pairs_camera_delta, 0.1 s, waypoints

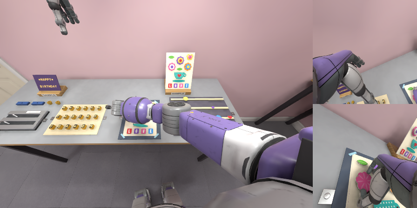R -155 58 718, 0 62 79, 36 -73 57, 30, tips 15 16 107, 16 78 108, 6 44 67, -10 42 59. L -285 -262 342, 0 62 78, 20 77 -61, 96, tips 15 12 123, 21 -106 124, 4 -106 125, -13 -107 122. Base. Head -11 52. Camera 596, 0 -62 -78

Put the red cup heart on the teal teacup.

R: position x=+0 y=+3 z=+3 rotation rx=-0.3 ry=+0.3 rz=+0.3 grip=+3 thumb thumb_x=-1 thumb_y=-3 thumb_z=+4 index index_x=-1 index_y=+2 index_z=+4 middle middle_x=+0 middle_y=+0 middle_z=+0 ring ring_x=+0 ring_y=+0 ring_z=+0 | L: position x=+0 y=-1 z=+0 rotation rx=-0.1 ry=-0.1 rz=+0.0 | base forward=+0 left=+0 turn_left=+0.0 | head pan=+0.9 tilt=-0.1
